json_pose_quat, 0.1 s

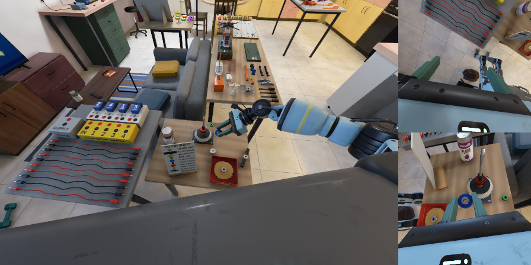R 519 -170 135, 9 73 -68, 99 -13 0, 33. L 309 430 511, 0 0 -100, 0 -100 0, 110. Base. Head -9 55. Camera 171 -12 652, 56 -9 -82, -16 -99 0
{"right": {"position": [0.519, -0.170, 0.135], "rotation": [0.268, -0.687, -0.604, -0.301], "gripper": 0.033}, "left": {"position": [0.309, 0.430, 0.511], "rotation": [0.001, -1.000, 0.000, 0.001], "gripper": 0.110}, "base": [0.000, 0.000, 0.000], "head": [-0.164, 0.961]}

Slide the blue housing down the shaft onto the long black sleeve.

{"right": {"position": [0.533, -0.154, 0.178], "rotation": [0.261, -0.702, -0.586, -0.309], "gripper": 0.020}, "left": {"position": [0.309, 0.430, 0.510]}}
